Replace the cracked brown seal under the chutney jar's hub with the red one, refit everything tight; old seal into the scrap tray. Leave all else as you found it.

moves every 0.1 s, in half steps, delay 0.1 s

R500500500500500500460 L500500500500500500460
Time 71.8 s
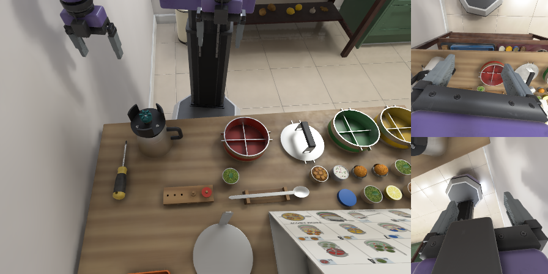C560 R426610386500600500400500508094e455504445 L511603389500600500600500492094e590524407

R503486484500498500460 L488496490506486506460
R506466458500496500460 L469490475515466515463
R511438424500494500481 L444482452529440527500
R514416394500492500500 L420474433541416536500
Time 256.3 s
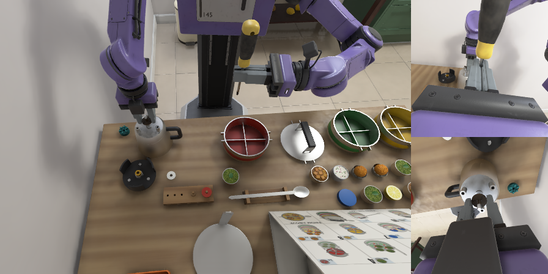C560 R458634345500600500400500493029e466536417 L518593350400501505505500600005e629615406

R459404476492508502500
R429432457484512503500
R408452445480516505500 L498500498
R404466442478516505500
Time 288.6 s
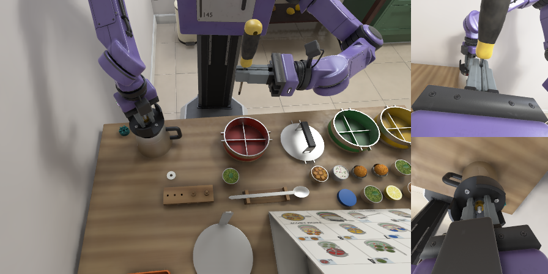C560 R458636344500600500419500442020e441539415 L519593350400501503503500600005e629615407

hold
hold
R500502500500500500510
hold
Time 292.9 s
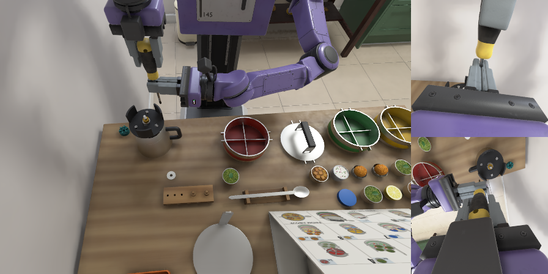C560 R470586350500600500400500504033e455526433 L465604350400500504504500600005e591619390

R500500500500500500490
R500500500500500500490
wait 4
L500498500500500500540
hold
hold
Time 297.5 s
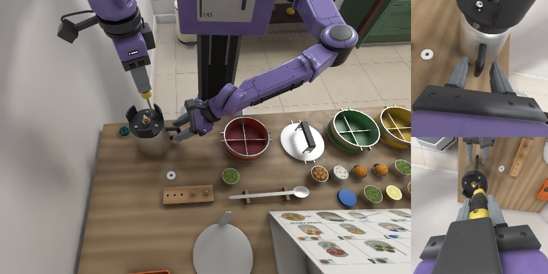C560 R465593340500600500545500411033e432541417 L477654346424564491489500599045e593601386

R500528500498438500500
R500524500498450500500 L500500500500500500484
R500514502498468500500
R500506500500484500500
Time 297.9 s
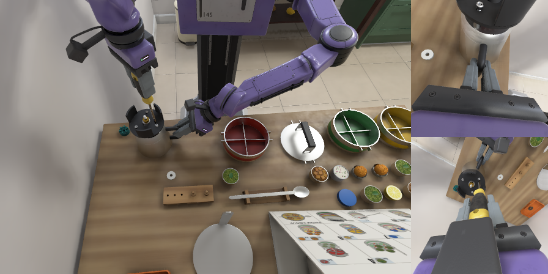C560 R465597340500600500571500430033e428544415 L477654346424564491489500599014e593601386

hold
hold
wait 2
R502502502
R504504504
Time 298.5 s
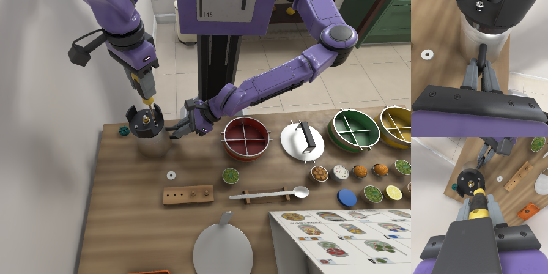C560 R465598340500600500574500433033e427545415 L477654346424564491489500599014e593601386

R504508504
R502508502500508500500
R500508500500550500500
R500506498502598498500e524478509
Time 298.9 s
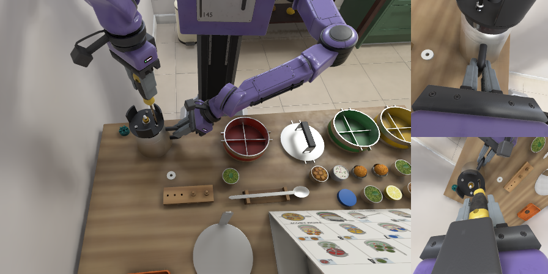C560 R466599341500600500574500433033e427545415 L477654346424564491489500599014e593601386

R502506498502638498500
R502506498502656498500
R500508498500662498500
R500506500500662498500e555466518
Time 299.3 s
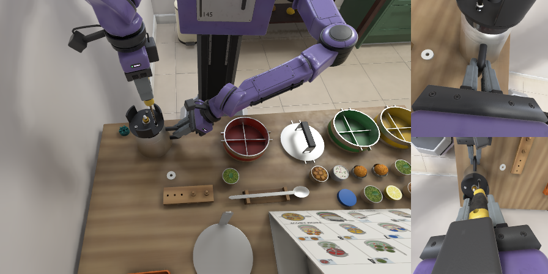C560 R466599340500600500522500402033e432540417 L477654346424564491489500599014e593601386

R498506500502662500500
R498506500502662500500
R498506500502664498500
R498506500502664498500
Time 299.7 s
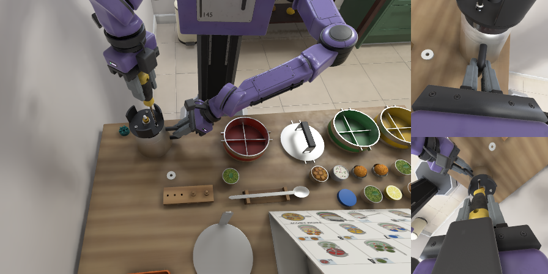C560 R466599340500600499438499422033e441535420 L477654346424564491489500599014e593601386

R498506500502664498500
R498506500502664500500
R500506500504664500500e566492504
R500506502502658500500
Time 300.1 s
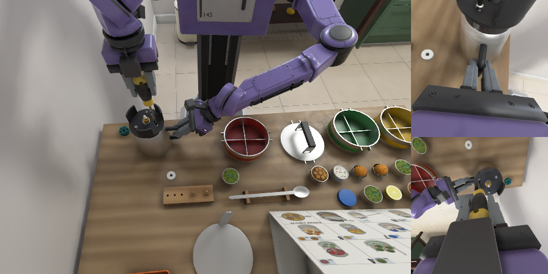C560 R465599340500600499400500500033e453531423 L477654346424564491489500599014e593601386

R500500502502632500500
R500494502502592500500
R500492500502510500500
R500492500502432500500
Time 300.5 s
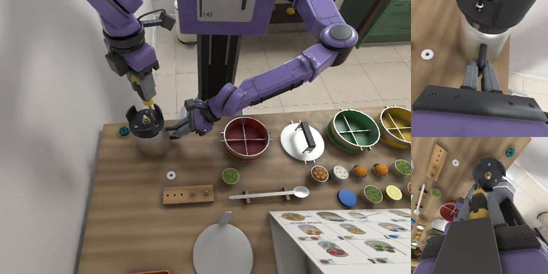C560 R465599340500600499428500570033e461530423 L477654346424564491489500599014e593601386

R502496500500372500500
R500498500500348500500
R502500500500340500500
R502500500500338500500
